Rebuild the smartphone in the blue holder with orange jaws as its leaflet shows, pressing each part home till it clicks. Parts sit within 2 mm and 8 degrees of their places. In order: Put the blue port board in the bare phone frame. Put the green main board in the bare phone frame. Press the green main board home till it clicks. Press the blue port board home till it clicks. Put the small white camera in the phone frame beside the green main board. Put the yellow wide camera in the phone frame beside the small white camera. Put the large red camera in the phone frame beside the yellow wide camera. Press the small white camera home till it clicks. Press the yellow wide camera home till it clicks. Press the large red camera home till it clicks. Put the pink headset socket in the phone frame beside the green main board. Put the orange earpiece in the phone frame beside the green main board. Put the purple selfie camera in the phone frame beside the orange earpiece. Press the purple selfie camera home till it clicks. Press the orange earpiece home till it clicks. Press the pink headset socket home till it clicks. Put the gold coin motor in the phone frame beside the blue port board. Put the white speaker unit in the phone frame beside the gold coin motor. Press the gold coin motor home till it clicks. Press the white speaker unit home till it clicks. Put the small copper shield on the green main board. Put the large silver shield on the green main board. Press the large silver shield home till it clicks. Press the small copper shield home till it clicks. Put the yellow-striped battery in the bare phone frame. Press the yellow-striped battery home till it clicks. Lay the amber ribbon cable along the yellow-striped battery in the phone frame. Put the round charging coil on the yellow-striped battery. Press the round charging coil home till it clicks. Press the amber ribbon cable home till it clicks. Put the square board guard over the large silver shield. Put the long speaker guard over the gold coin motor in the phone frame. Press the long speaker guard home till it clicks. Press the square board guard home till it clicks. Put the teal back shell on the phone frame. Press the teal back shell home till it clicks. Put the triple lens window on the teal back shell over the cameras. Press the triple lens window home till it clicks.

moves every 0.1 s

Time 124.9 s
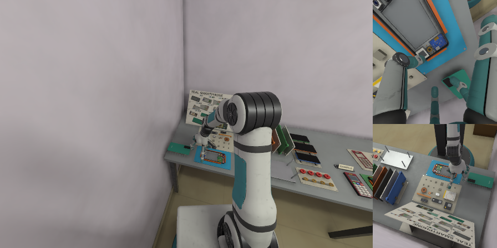C543 R523682383483598505404483524073t500455647i613463629m526536647r474536647l393465635e541546309

hold
hold
R506500503500506500500
R513500508500513500500
R524500516500523500500
R533500523499532501500
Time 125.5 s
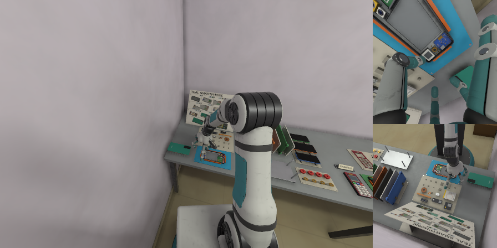C543 R528682387484598508411483541072t500456647i613463629m526536647r474536647l393465635e543547311

R542501529499540501500
R547501534499546500500
R549501536500548499500
R549501535500548499500
R548501535499549499500
